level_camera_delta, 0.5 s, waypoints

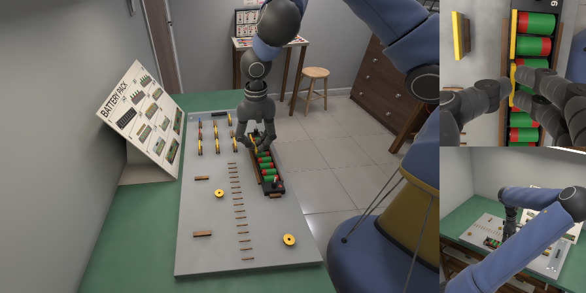R 95 437 524, 6 100 4, 100 -6 7, 0, tips 0 -11 175, 15 10 177, -15 10 177. Base. Camera 1332, -3 64 77, 100 5 0

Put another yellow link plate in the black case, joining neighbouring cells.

R500503503495500499501t500525486i500480490m500480490 B500500501
